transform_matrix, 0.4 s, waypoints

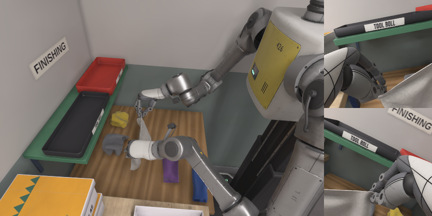R 558 -34 298, 33 20 -92, 95 -5 32, 0, tips 17 43 135, 25 53 135, 7 52 136, -11 52 131. L 557 125 244, 28 -41 -87, -96 -17 -22, 0, tips 18 -46 133, 25 -60 135, 7 -58 135, -11 -54 131. Base. Camera 437 574 885, 3 -75 -66, -100 -8 4
right matrix: -0.017 0.945 0.326 0.558 0.979 -0.050 0.196 -0.034 0.202 0.322 -0.925 0.298; gripper: 0.000; thumb: 0.017 0.043 0.135; index: 0.025 0.053 0.135; middle: 0.007 0.052 0.136; ring: -0.011 0.052 0.131
left matrix: 0.058 -0.960 0.276 0.557 -0.894 -0.172 -0.414 0.125 0.445 -0.222 -0.868 0.244; gripper: 0.000; thumb: 0.018 -0.046 0.133; index: 0.025 -0.060 0.135; middle: 0.007 -0.058 0.135; ring: -0.011 -0.054 0.131
base: 0.000 0.000 0.000

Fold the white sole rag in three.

right matrix: -0.046 0.940 0.337 0.556 0.981 -0.022 0.193 -0.030 0.189 0.340 -0.921 0.322; thumb: 0.020 0.064 0.128; index: 0.022 0.041 0.131; middle: 0.006 0.046 0.133
left matrix: 0.076 -0.963 0.258 0.554 -0.816 -0.209 -0.539 0.111 0.573 -0.169 -0.802 0.233; thumb: 0.019 -0.059 0.128; index: 0.023 -0.051 0.131; middle: 0.006 -0.053 0.133
